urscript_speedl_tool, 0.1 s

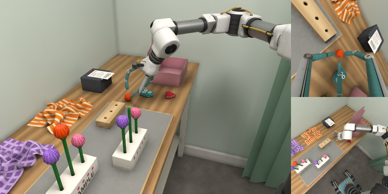R -63 484 858, -48 84 25, 2 -27 96, 40, tips 0 -26 199, 23 13 199, -22 13 199. Camera 1362, 0 51 86, 100 1 0

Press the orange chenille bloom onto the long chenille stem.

speedl(in_tool([-0.009, -0.006, 0.079, 0.00, 0.00, 0.00]), a=5)
rq_move(206)
set_thumb([0.000, -0.046, 0.018])
set_index([0.066, 0.032, 0.018])
set_middle([-0.055, 0.038, 0.018])
